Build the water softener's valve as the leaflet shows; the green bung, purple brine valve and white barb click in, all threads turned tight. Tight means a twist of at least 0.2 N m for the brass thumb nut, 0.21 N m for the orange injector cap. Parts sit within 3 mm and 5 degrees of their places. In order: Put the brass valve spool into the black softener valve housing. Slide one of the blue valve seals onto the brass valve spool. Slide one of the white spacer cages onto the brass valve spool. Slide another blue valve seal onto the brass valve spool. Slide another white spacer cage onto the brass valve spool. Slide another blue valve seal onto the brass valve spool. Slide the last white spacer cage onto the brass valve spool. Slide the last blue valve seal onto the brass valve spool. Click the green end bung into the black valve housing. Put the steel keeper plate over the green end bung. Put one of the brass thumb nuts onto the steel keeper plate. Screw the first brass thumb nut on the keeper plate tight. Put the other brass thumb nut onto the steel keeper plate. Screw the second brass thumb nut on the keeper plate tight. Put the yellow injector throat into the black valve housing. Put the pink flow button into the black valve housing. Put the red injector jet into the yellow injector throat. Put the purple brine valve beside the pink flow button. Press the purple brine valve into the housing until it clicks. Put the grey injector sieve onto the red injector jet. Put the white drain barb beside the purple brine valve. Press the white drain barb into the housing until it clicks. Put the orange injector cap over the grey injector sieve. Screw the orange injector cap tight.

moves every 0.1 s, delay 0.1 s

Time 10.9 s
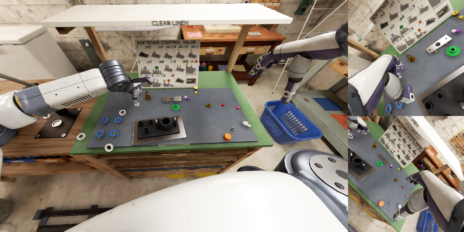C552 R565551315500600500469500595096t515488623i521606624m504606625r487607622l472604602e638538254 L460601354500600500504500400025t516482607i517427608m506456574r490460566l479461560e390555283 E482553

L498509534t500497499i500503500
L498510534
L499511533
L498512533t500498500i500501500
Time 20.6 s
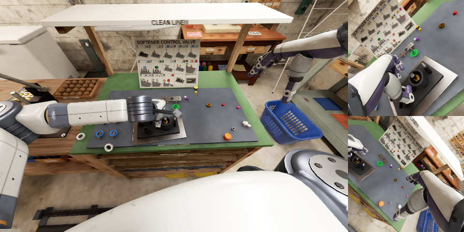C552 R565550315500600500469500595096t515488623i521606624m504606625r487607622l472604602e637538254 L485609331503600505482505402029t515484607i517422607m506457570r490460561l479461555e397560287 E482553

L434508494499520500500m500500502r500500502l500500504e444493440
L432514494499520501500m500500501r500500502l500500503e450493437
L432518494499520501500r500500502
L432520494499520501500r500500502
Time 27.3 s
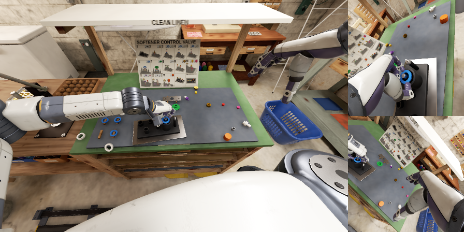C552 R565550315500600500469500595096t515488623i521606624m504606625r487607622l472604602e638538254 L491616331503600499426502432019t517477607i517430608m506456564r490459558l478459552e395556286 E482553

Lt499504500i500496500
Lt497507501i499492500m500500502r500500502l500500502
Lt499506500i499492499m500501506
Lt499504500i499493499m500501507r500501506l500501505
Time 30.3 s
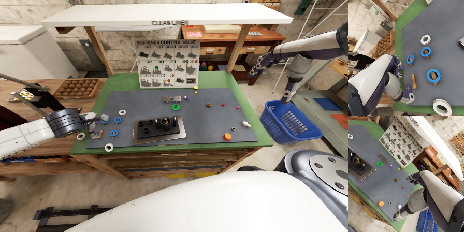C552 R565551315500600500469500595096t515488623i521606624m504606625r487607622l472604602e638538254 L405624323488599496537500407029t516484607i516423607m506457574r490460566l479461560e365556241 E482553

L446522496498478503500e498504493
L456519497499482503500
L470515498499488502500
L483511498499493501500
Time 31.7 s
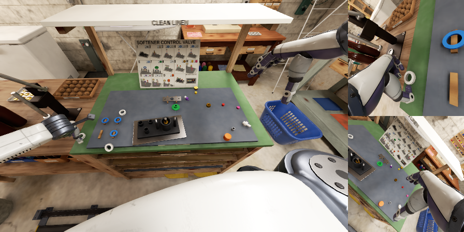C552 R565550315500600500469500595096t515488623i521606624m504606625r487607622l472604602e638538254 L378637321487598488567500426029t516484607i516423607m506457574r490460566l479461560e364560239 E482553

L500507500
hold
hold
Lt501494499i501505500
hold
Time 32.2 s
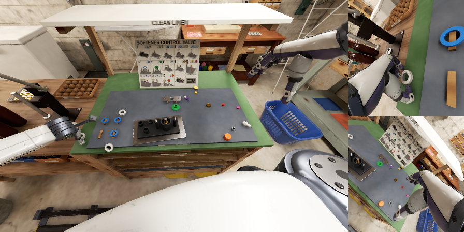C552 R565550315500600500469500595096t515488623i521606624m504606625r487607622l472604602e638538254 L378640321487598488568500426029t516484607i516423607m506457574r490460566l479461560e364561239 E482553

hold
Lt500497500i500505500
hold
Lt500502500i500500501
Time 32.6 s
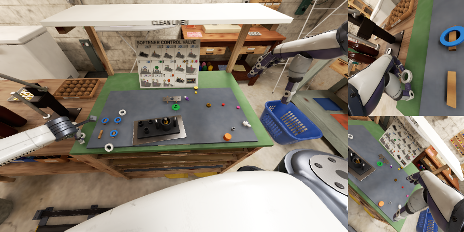C552 R565550315500600500469500595096t515488623i521606624m504606625r487607622l472604602e638538254 L378640321487598488568500426021t517478606i517428607m506457574r490460566l479461560e364561239 E482553

Lt500501500i500501500m500500499r500500499l500500499
Lt500499499i500502499m500500497r500500497l501500497
L500499500
L500493500t500496499i500505499m500500497r500500497l501500497
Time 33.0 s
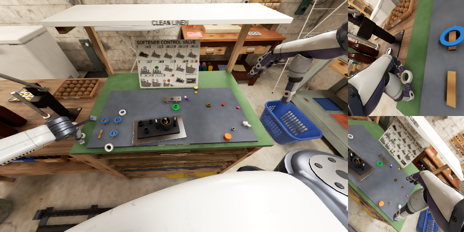C552 R565550315500600500469500595096t515488623i521606624m504606625r487607622l472604602e638538254 L378640321487598488568500426021t517479606i517430607m506457572r490460564l479461558e364561239 E482553

L501486500m500500497r500500497l500500497
L506480501500501500500m500500497
L515477501500504500500m500500497r500500497l500499498
L531475503500508500500i501504499m500500497r500499497e500491505
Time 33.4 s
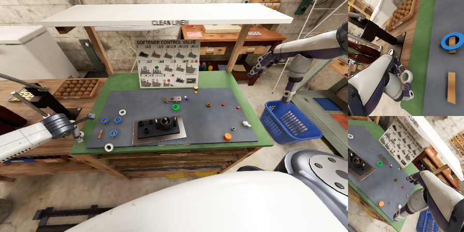C552 R565550315500600500469500595096t515488623i521606624m504606625r487607622l472604602e638538254 L380634321487598488567500426019t516478606i517430607m506456569r490460561l479461554e364560238 E482553

L547475505500512500500m500500497l500499498e502491513
L560475506500516500500e505492521
L566475506500517500500m500499498r500499499l500499499e508492528
L567475506500518500500
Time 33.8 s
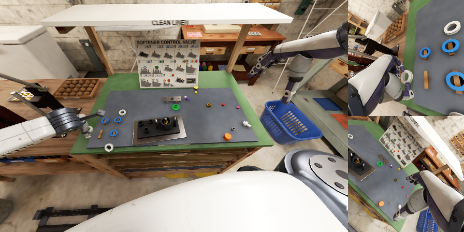C552 R565550315500600500469500595096t515488623i521606624m504606625r487607622l472604602e638539254 L399624323485598491553500415019t517477606i517430608m506456565r490459559l478460552e365557243 E482553

L568476506499518500500
L569477507499519500500r500499499
L570478506499519500500e522491543
L570479506500519499500e526489544
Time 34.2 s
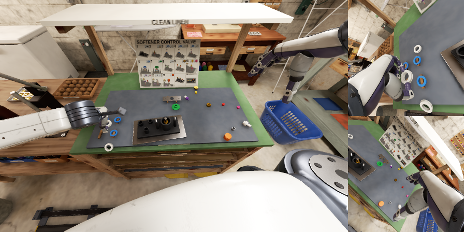C552 R566550315500600500469500595096t515488623i521606624m504606625r487607622l472604602e638538255 L426614325483598495530500405019t517477606i517430608m506455564r490458558l478459552e370554257 E482553

L570480506500518499500e529489543
L570483506500519499500e534492543
L570484506500519500500e538493542
L570487507500519500500e541493540
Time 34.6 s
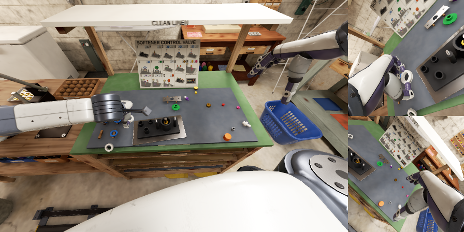C552 R565551315500600500469500595096t515488623i521606624m504606625r487607622l472604602e638539254 L453608328482598499505500400019t517477606i517430608m506455564r490458557l478459552e382550275 E482553

L571492506500519500500e545495538
L568500506500518499500
L561509505500516499500
L545516504500512499500
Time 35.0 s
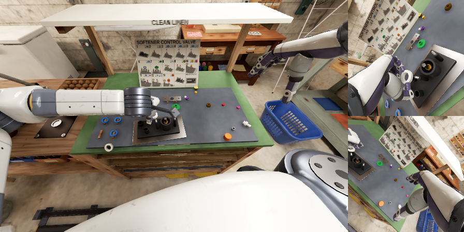C552 R565550315500600500469500595096t515488623i521606624m504606625r487607622l472604602e638538254 L480605330482598503480500402019t517477606i517430608m506455564r490458557l478459552e399548290 E482553

L528520502500508499500
L512521501
L504520500e505508502
L500513500500500500500e500505500
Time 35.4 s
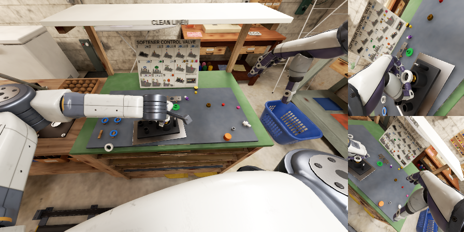C552 R565550315500600500469500595096t515488623i521606624m504606625r487607622l472604602e638538254 L491612331483598505470499404019t517477606i517430608m506455564r490458557l478459552e409553295 E482553

Le500502500
hold
L499500500
hold
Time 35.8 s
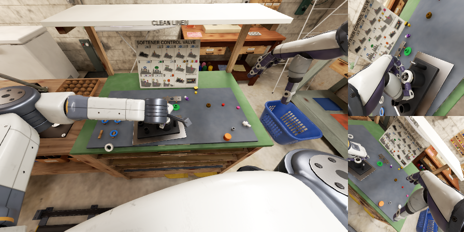C552 R565550315500600500469500595096t515488623i521606624m504606625r487607622l472604602e638538254 L491615331483598504470499405019t517477606i517430608m506455564r490458557l478459552e409555295 E482553

hold
L499502500501500499500
L499504500502500498500
hold
L499501500
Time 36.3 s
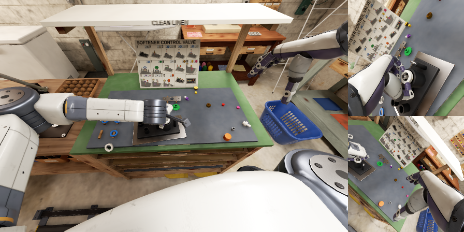C552 R565550315500600500469500595096t515488623i521606624m504606625r487607622l472604602e638538254 L491616331484599506470501405019t517477606i517430608m506455564r490458557l478459552e408556295 E482553

hold
hold
hold
Lt500499499i500502499
Lt499500500i500501500
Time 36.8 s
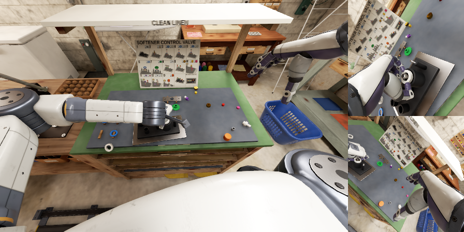C552 R565550315500600500469500595096t515488623i521606624m504606625r487607622l472604602e638538254 L490616331485599506470501405019t517477606i517430608m506455564r490458557l478459552e408556295 E482553

Lt500502500i500498500
Lt499505500i500496500
Lt498507501i499493500m500501502r500500502l500500502
Lt499505500m500501505l500500503
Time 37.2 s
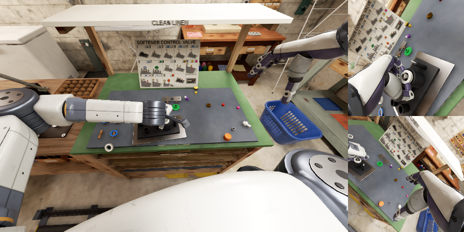C552 R565550315500600500469500595096t515488623i521606624m504606625r487607622l472604602e638538254 L490616331485599506470501405023t516479606i517428608m506455564r490458557l478459552e408556295 E482553

Lt500502500m500500506r500501506l500501503
Lm500500506l500500503
Lm500500505r500501505l501502503
Lr500501503l501501503
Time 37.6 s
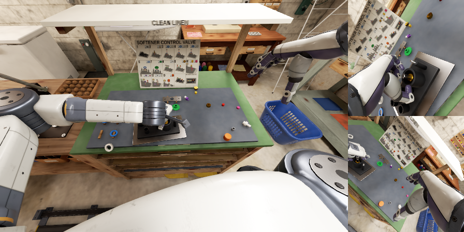C552 R565550315500600500469500595096t515488623i521606624m504606625r487607622l472604602e638538254 L490616331485599506470501405030t516484607i516422608m506456571r490459563l478460556e408556295 E482553

Lr500500502l501501503
Lr500500501
hold
L500499500
L500491500
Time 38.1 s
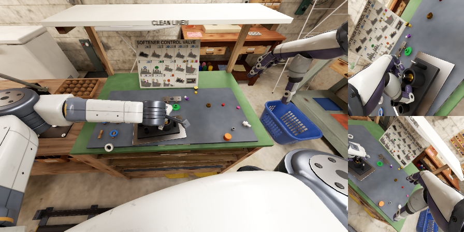C552 R565550315500600500469500595096t515488623i521606624m504606625r487607622l472604602e638538254 L490616331485599506470501405029t516484607i516422608m506456574r490460566l479461560e408556295 E482553

L499483500
L493479501500501500500
L485481502499503499500
L470485505499506498500
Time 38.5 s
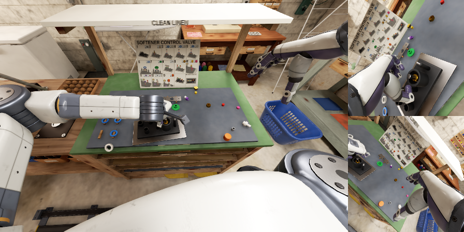C552 R565550315500600500469500595096t515488623i521606624m504606625r487607622l472604602e638538254 L489610331485599506470501405029t516484607i516422608m506456574r490460566l479461560e406553294 E482553

L455491508499508498500e455492469
L443501509499509497500e448496459
L437509509498510497500
L435515510498511497500
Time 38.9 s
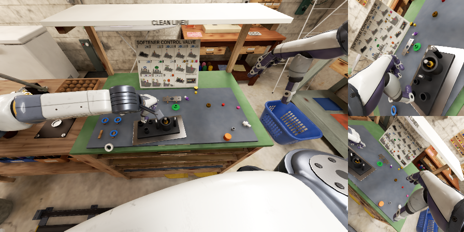C552 R565550315500600500469500595096t515488623i521606624m504606625r487607622l472604602e638538254 L471608334489599506459501409029t516484607i516422608m506456574r490460566l479461560e391550283 E482553

L437517510498511497500
L438519510498511497500
L438520510498511497500
L437522511498511497500
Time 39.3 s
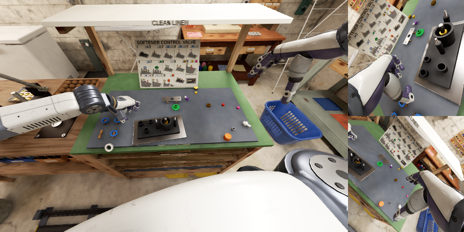C552 R565550315500600500469500595096t515488623i521606624m504606625r487607622l472604602e638538254 L446614338493600505446500416029t516484607i516422608m506456574r490460566l479461560e375553265 E482553

L438523511498511497500e488507476
L439524510498511498500e492511482
L440524510498511498500e496515489
L447523508498510498500e499517495
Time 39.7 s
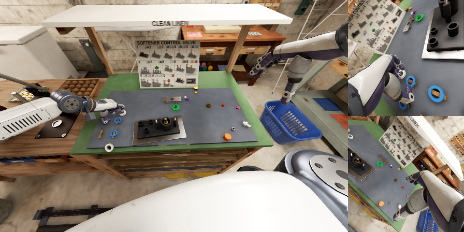C552 R565551315500600500469500595096t515488623i521606624m504606625r487607622l472604602e638538254 L422624342498600502435500424029t516484607i516422608m506456574r490460566l479461560e369556254 E482553

L456519507498508498500
L469514505499506499500
L481510503500504500500
L491505502
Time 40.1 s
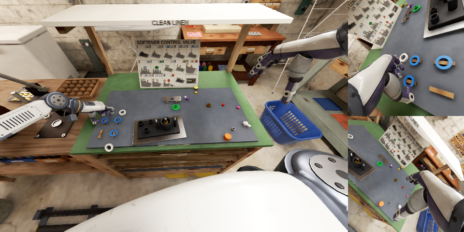C552 R565550315500600500469500595096t515488623i521606624m504606625r487607622l472604602e638538254 L406630345500600500427500431029t516484607i516422608m506456574r490460566l479461560e369562253 E482553

hold
L500500500
hold
hold
L500505500
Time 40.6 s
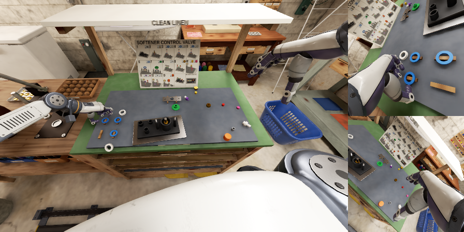C552 R565550315500600500469500595096t515488623i521606624m504606625r487607622l472604602e638538254 L405631345500600500427500432029t516484607i516422608m506456574r490460566l479461560e369563253 E482553

L500509500
L501512500
L501511500
L500508500
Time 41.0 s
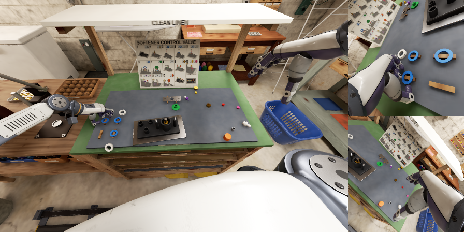C552 R565550315500600500469500595096t515488623i521606624m504606625r487607622l472604602e638538254 L405634345500600500427500432029t516484607i516422608m506456574r490460566l479461560e370565253 E482553

L500503500
hold
hold
Lt501495500i501505500
hold
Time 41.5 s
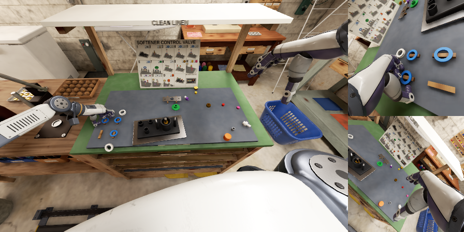C552 R565550315500600500469500595096t515488623i521606624m504606625r487607622l472604602e638538254 L405636345500600500427500432029t516484607i516422608m506456574r490460566l479461560e370566254 E482553

Li501505500
Lt500497500i500505500
Li500505500
Lt500499500i500503500
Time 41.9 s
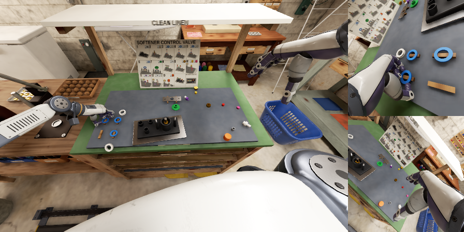C552 R565550315500600500469500595096t515488623i521606624m504606625r487607622l472604602e638538254 L405636345500600500427500432021t516479607i517429608m506456574r490460566l479461560e370566254 E482553

Lt500500499i500502499l500500499
Lt500498499i500503498m500500497r500500497l500500497
L500497500
L500490500t501496499i501505499m500500497r500500497
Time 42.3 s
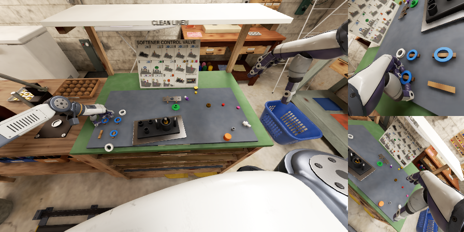C552 R565550315500600500469500595096t515488623i521606624m504606625r487607622l472604602e638538254 L405636345500600500427500432020t516479607i517430607m506456572r490460564l479461558e370566254 E482553

L505483499m500500497r500500497l501499498
L514479498t500496499m500500497l501499498
L530477496m500500497r500500497l500499498e499485503
L546475493t499497499m500500497r500500497l500500498e500482505
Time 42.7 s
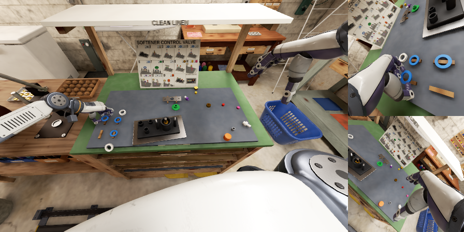C552 R565550315500600500469500595096t515488623i521606624m504606625r487607622l472604602e638538254 L408630344500600501427500432019t517478607i517431608m506456568r491460561l479460555e369563253 E482553

L559473491e503481511
L564472490m500499498r499499498l500499498e505481514
L567473489
L567474489
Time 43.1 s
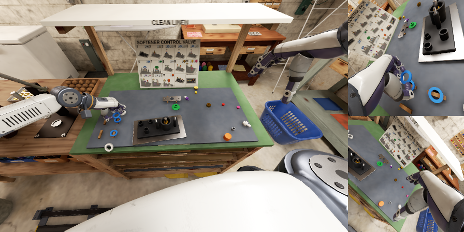C552 R566550315500600500469500595096t515488623i521606624m504606625r487607622l472604602e638538254 L431618341499600501427500432019t517477607i517430608m506456566r490459558l479459553e370555256 E482553

L568475490m500500499r500498499
L568477490e521482532
Re500497497 L569480490
L570483489
